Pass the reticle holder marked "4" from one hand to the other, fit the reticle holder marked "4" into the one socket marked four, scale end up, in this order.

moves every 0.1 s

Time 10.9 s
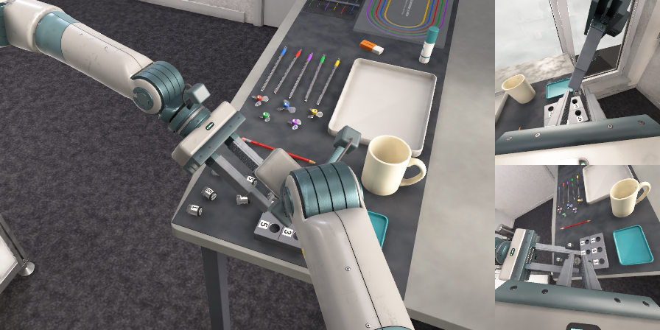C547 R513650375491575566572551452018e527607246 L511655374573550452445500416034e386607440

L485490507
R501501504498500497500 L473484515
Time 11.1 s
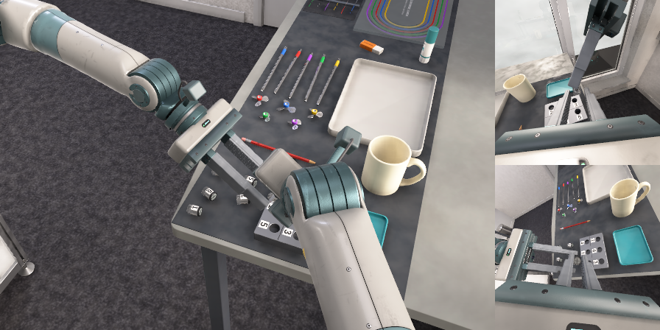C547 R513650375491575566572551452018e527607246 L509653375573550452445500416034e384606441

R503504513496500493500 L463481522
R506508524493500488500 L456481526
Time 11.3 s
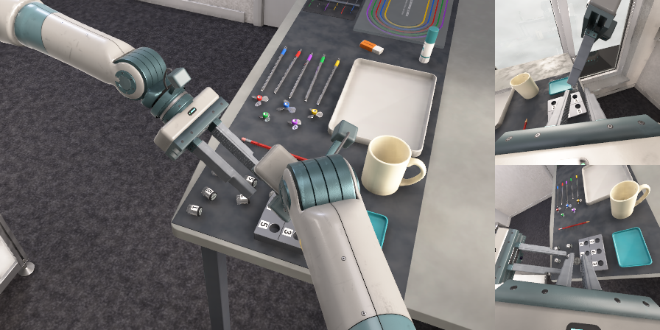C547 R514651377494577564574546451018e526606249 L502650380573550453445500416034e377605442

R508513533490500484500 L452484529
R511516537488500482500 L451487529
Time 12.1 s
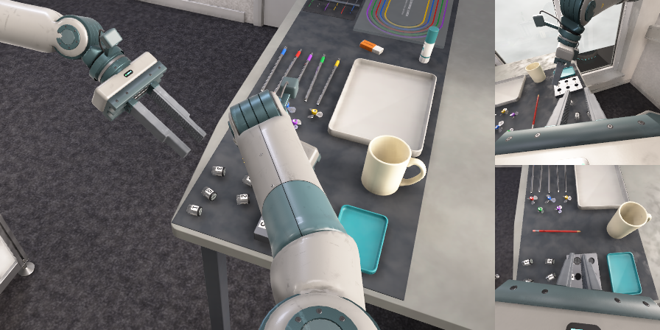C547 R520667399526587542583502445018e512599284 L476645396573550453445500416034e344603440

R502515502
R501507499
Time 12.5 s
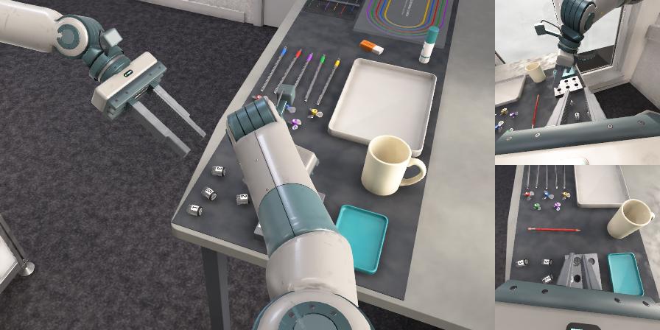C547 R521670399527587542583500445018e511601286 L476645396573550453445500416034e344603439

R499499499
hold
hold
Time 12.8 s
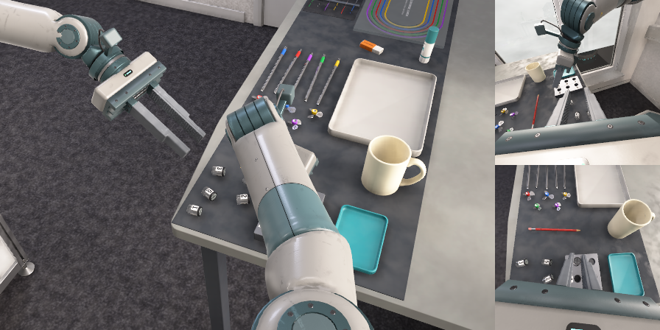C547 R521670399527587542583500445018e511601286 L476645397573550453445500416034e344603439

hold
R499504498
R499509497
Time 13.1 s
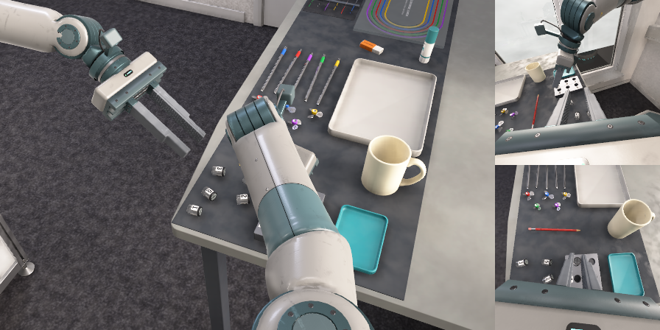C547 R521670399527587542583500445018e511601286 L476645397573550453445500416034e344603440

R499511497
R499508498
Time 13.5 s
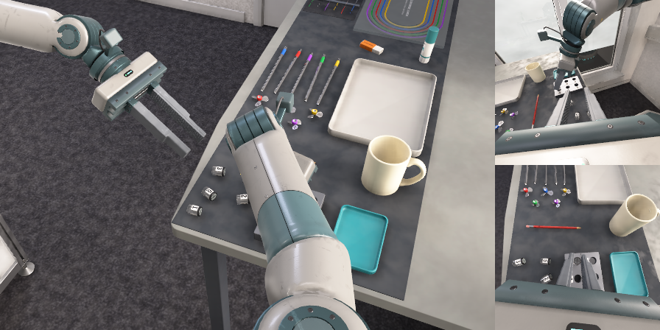C547 R520674399527587542583500445018e511603286 L477645396573550453445500416034e344603440

hold
hold
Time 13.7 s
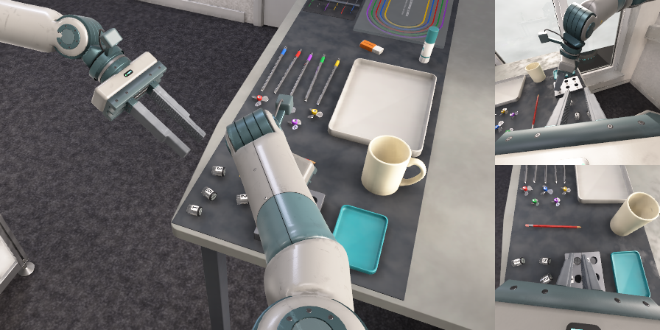C547 R520675399527587542583500445018e511604286 L476645396573550453445500416034e344603440

hold
hold
R500502499
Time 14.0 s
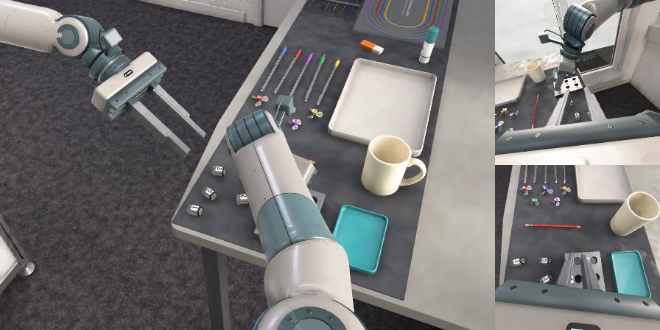C547 R520675399527587542583500445018e511604286 L476645396573550453445500416034e344603440

R500504499
R500506499
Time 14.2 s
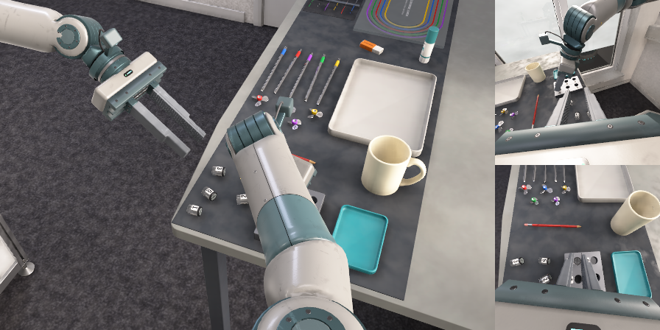C547 R521676399527587542583500445018e511604287 L476645396573550453445500416034e344603440

R500505498
R499503498
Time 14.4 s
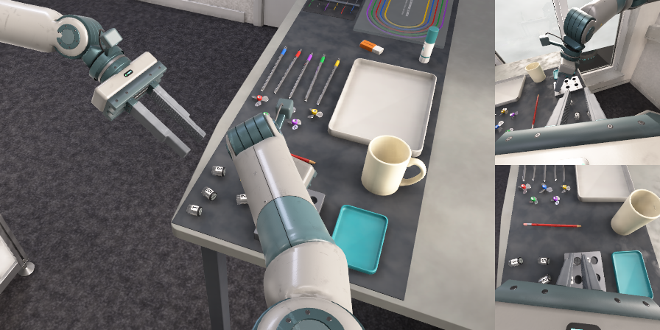C547 R521677399527587542583500445018e511605287 L476645396573550453445500416034e344603440

hold
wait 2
R499500498
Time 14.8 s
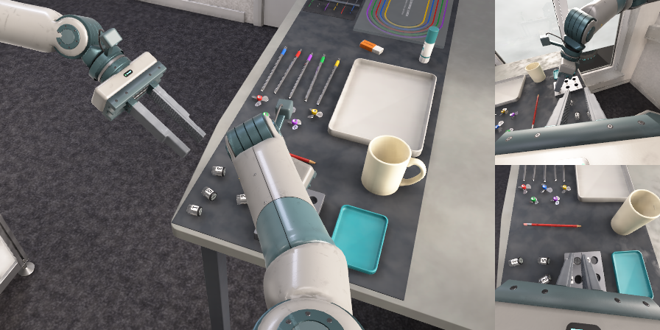C547 R521677399528586542583500445018e511605286 L476645396573550453445500416034e344603440

R499499498500500500516
hold
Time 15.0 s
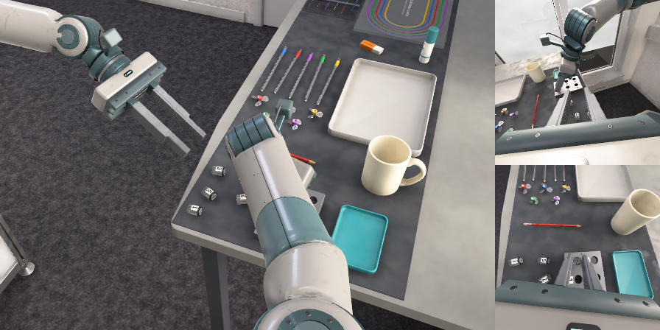C547 R521677399528586542583500445022e511605286 L476645396573550453445500416034e344603440

hold
hold
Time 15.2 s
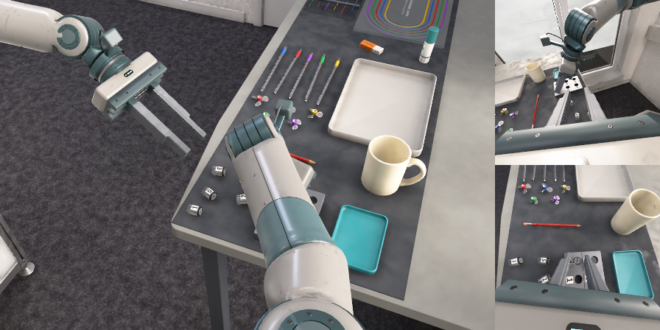C547 R521677399528586542583500445034e511605286 L476645396573550452445500416034e344603440

R499496499
R499485498
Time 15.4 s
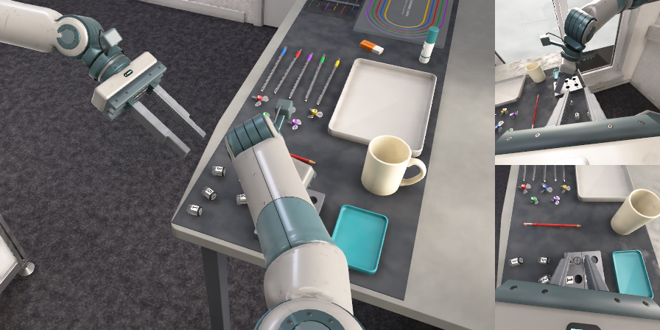C547 R520677399528586542583500445034e511605286 L476645396573550453445500416034e344603440

R498471497
R497455493
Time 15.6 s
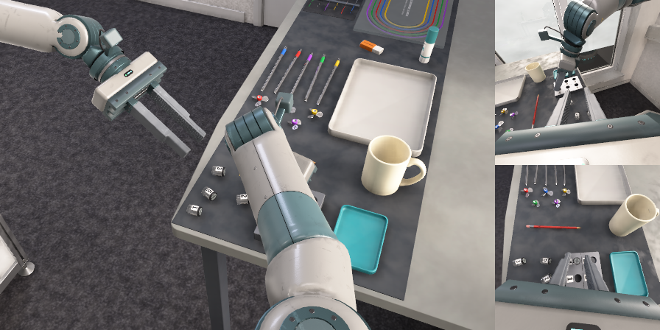C547 R520674398528586542583500445034e511603286 L476645397573550452445500416034e344603440

R494446490
R492446487
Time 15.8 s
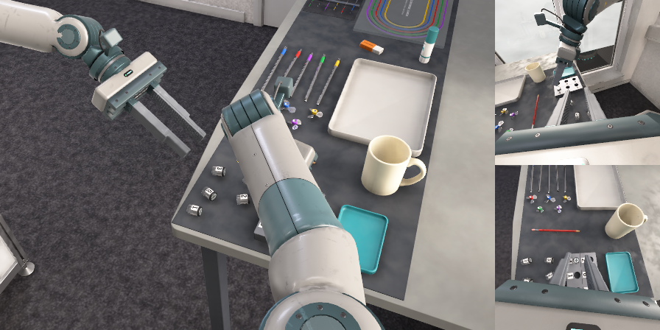C547 R519662397528586542583500445034e512597284 L476645396573550452445500416034e344603440

R492452487
R494469490
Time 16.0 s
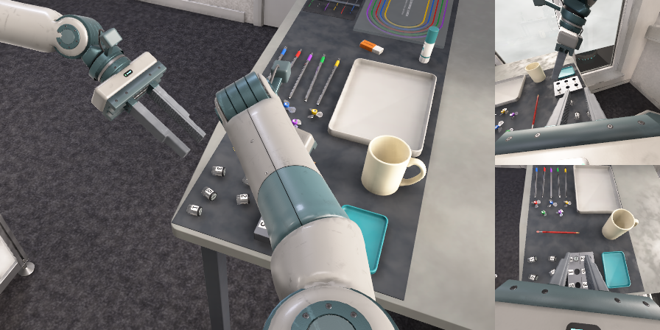C547 R518654395528586542583500445034e513592282 L476645396573550452445500416034e344603440

R497484494
R499495497
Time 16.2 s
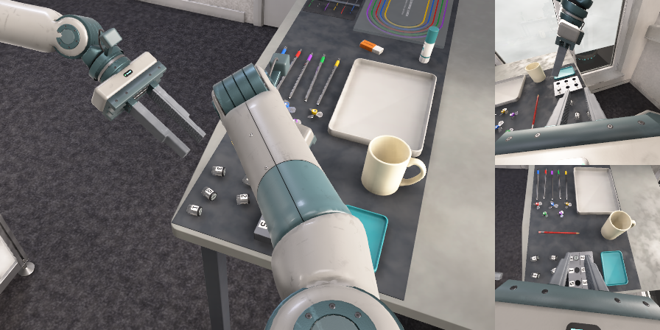C547 R517652394528586542583500445034e514589282 L476645396573550453445500416034e344603439

hold
hold
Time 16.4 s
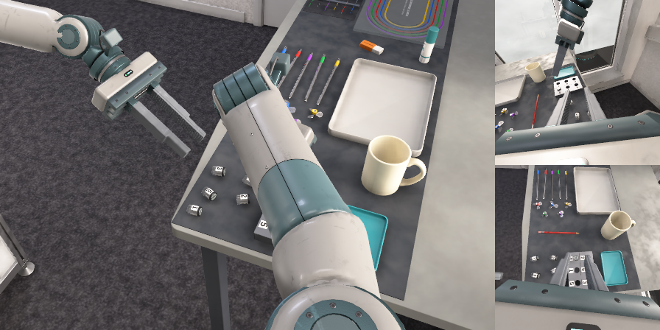C547 R518652394528586542583500445034e514589282 L476645397573550453445500416034e344603440

hold
hold
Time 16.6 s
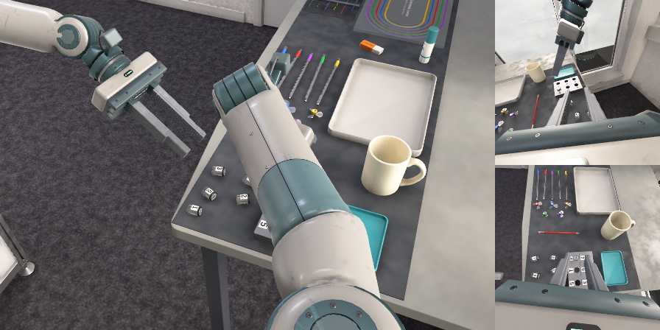C547 R517652394528586542583500445034e514589282 L476645396573550453445500416034e344603440

hold
hold
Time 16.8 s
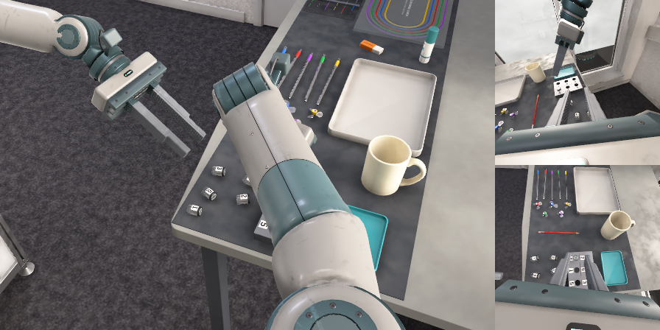C547 R518652394528586542583500445034e514589282 L476645396573550453445500416034e344603440

hold
hold
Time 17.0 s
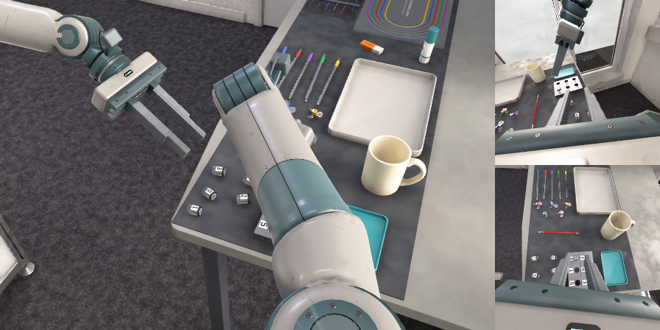C547 R518652394528586542583500445034e514589282 L476645396573550453445500416034e344603440

done
